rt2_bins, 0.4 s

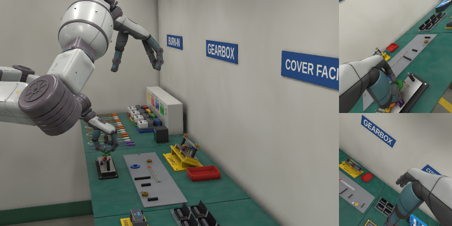R 630 -290 538, 0 0 -100, 100 0 0, 119, tips 21 -14 152, 30 130 154, 6 130 155. L 607 199 96, 2 -4 -100, -90 44 -4, 0, tips 25 -43 134, 27 -69 136, 9 -56 79. Base. Camera 266 -1655 691, 32 92 -22, 94 -34 -2

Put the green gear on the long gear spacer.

0 128 128 128 128 128 128 0 128 128 128 128 128 128 128 128 128 129 130 127 127 129 128 254 128 128 128 128 128 128 128 129 129 128 128 128
